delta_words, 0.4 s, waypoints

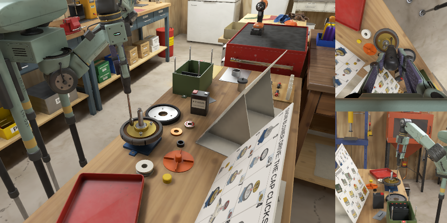R -145 290 725, 12 99 0, -39 5 92, 31. Base. Camera 570, -1 53 85, 100 2 0

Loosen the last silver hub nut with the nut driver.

R right 4 near 2 tipnear 1 ccw 54 tipleft 3 close 9 B500500500
